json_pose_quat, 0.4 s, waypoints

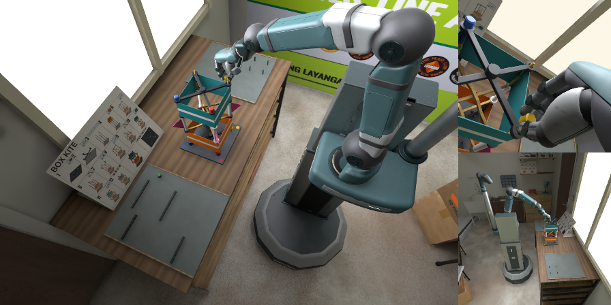R -74 -488 370, 1 0 -100, -30 -95 0, 7, tips 15 34 124, 24 55 125, 6 57 126. Base. Camera 547 -184 1076, -43 -22 -88, -40 92 -3
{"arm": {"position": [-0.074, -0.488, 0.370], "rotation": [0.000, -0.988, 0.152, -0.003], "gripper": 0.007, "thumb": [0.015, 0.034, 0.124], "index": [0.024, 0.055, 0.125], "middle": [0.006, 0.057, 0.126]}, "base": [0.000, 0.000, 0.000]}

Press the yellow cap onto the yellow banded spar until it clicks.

{"arm": {"position": [-0.083, -0.486, 0.369], "rotation": [0.001, -0.988, 0.156, 0.001], "gripper": 0.000, "thumb": [0.017, 0.050, 0.119], "index": [0.022, 0.047, 0.122], "middle": [0.006, 0.049, 0.121]}}
